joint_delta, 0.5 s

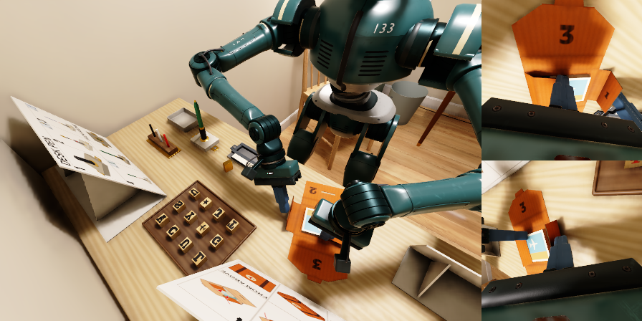R joints 79 26 -94 98 -111 51 69, 492 30 36, 28 47 -84, 20 -88 -43, 0. L joints 67 33 -70 82 -95 92 51, 496 145 25, -14 -20 -97, 11 -98 18, 0. Torso joints 334. Base. Camera 803 174 570, -52 -46 -72, -60 79 -8

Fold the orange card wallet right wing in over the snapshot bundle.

R497481480495457521523501 L466523539478560466435501 B500500500
